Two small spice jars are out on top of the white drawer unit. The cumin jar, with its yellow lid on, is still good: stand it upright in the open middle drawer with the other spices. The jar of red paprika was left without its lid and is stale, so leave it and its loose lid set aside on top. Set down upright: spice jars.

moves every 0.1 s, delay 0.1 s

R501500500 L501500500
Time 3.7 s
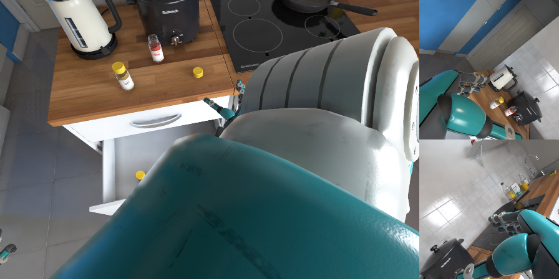C565 R507582316449491586586494550064t510492581i514569582m503570583r492570580l481569568e555569267 L431571249538487591589479460063t510508581i514431582m503430583r492430580l481431568e455558164 E443565

E510493
E535475
E566452
E588436
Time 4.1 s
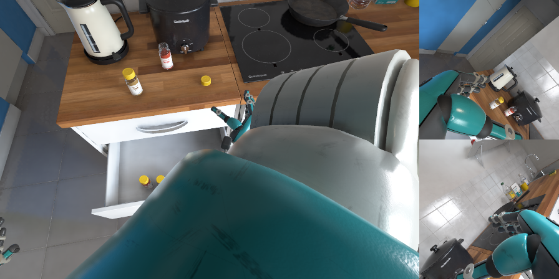C560 R517584312460491591592494539064t510492581i514569582m503570583r492570580l481569568e558571258 L433572256550487586583479449063t510508581i514431582m503430583r492430580l481431568e447560169 E450560

E590435
E571449
hold
L501499499
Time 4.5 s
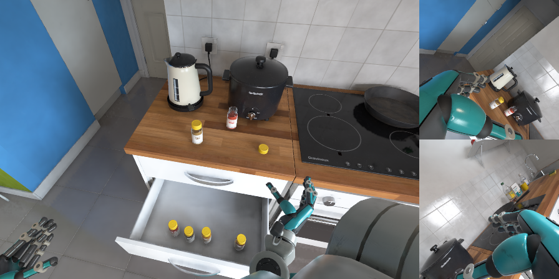C546 R542588299492491599600494507064t510492581i514569582m503570583r492570580l481569568e563575234 L445577273575487565562479424063t510508581i514431582m503430583r492430580l481431568e429564186 E469546

hold
hold
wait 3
R500499500
R497497504503497499500
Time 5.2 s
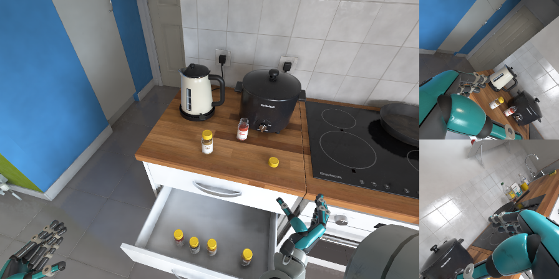C545 R543588298494491599600494506064t510492581i514569582m503570583r492570580l481569568e563576233 L446577274576487563560479423063t510508581i514431582m503430583r492430580l481431568e428564188 E470545

R490494512508492498500e496505506
R481491521513486495500e491509509
R471489528517479492500e488513514
R462489533517474488500e485515520
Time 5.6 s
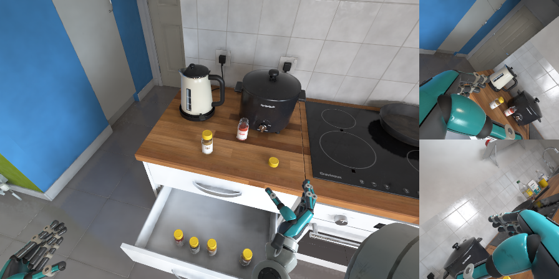C545 R535584306474475593596484523064t510492581i514569582m503570583r492570580l481569568e560579237 L446577274576487563560479423063t510508581i514431582m503430583r492430580l481431568e428564188 E470545

R454492537514471484500e482515525
R449499540509470479500e478514530
R448509544502471475500e476512534
R452521549493475471500e474509537
